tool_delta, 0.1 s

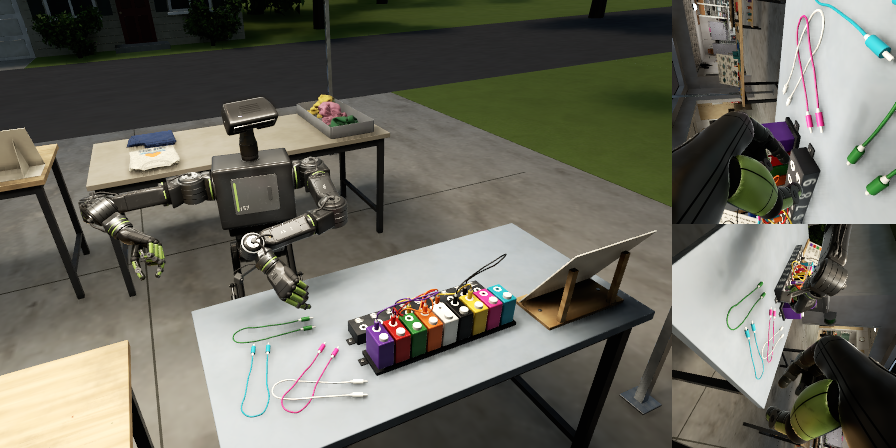R -541 706 1018, 17 71 -68, 97 -1 24, 13, tips 15 27 124, 15 66 125, 7 43 74, -10 40 66, -21 39 60. L -120 828 1031, 69 71 16, -24 0 97, 13, tips 15 -27 124, 15 -67 125, 6 -44 74, -10 -40 66, -22 -39 60. Base. Camera 935, -2 49 87, 100 4 0

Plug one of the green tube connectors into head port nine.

R500501499500500500500t500500500i499501500m500500499r500500500l500500500 L499501500500500500499t500500500i500500500m500500500r500500500l500500499 B502487502
